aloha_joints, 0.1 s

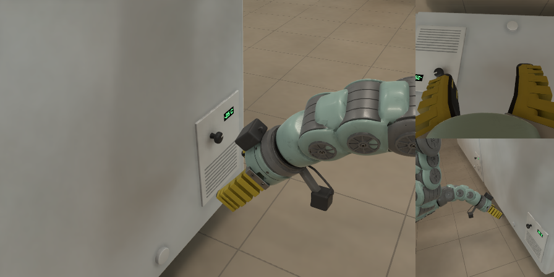R joints -53 -6 -28 34 -72 -19 12, 496 117 319, 68 -9 -72, -7 98 -20, 67. Torso joints 116. Camera 260 540 698, 48 -69 -54, -84 -54 -5
[-0.918, -0.113, -0.494, 0.588, -1.258, -0.337, 0.214, 0.76, 0.116]

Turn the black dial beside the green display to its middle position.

[-0.802, -0.148, -0.464, 0.569, -1.195, -0.265, 0.239, 0.75, 0.116]
